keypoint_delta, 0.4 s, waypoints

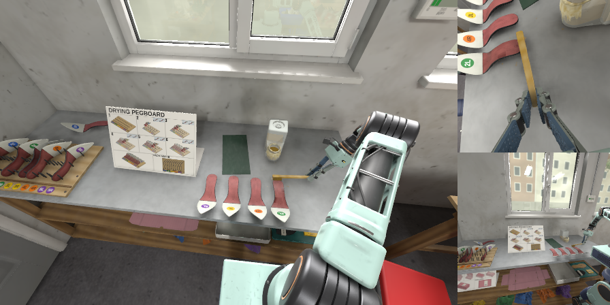R 381 725 489, -54 83 -16, 6 22 97, 13. Base. Head 6 49. Camera 762, 0 75 66, 100 0 0

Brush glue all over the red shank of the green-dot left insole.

R493484446501504513501500504 B500500500 E499500
